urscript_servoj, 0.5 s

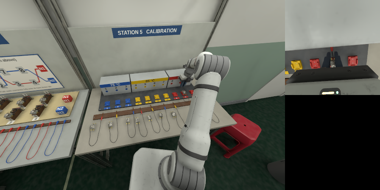R joints 14 43 77 3 56 -31, 702 -149 69, 9 2 -100, 27 -96 0, 12. Torso joints 405. Base. Head 5 46. Camera 4 157 637, 69 6 -72, 9 -100 0
servoj([0.2444, 0.7517, 1.3383, 0.0553, 0.9722, -0.5432])
rq_move(226)
set_torso([0.405])
set_base([0.000, 0.000, 0.0000])
set_head([0.0894, 0.8080])

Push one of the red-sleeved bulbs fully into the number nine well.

servoj([0.2436, 0.7561, 1.3291, 0.0510, 0.9851, -0.5396])
rq_move(254)
set_base([0.000, 0.000, 0.0004])
